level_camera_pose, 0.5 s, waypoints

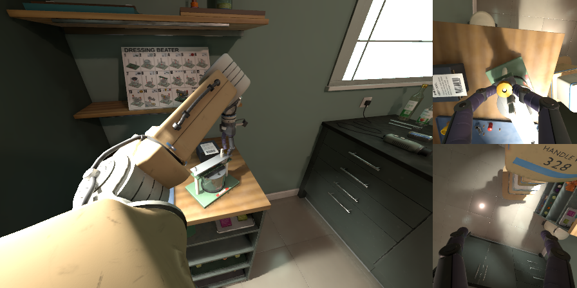R 308 142 -152, 0 100 0, -49 0 87, 126, tips 0 -74 146, 0 74 147. L 49 398 600, 0 100 1, 34 1 -94, 25, tips 0 20 145, 0 -21 146. Base. Head 61 31. Camera 567, 0 52 86, 100 0 0
R577536212500600500451500587126t500500500i500500500 L512599400500600501534501406025t500500500i500500500 B500500500 E500500

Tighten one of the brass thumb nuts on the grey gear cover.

L512600400500600500516500401031t500503500i500497500 E500499
